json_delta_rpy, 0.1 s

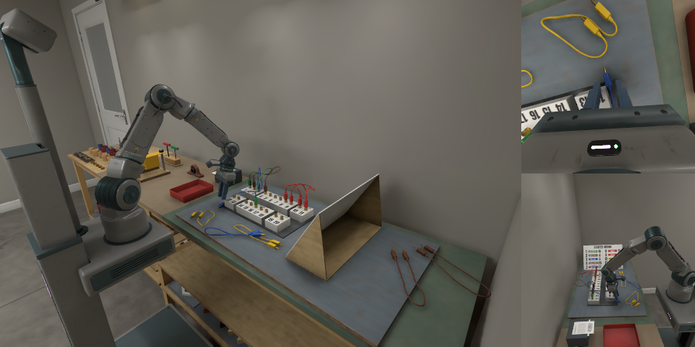R 484 -21 73, -27 6 -96, 23 97 0, 27. Base. Camera -227 -967 629, 67 65 -36, 68 -73 -4

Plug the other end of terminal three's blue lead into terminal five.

{"arm": {"position": {"x": -4.5, "y": 0.5, "z": -10.9}, "rotation": {"roll": 0.3, "pitch": 0.5, "yaw": 0.0}}}
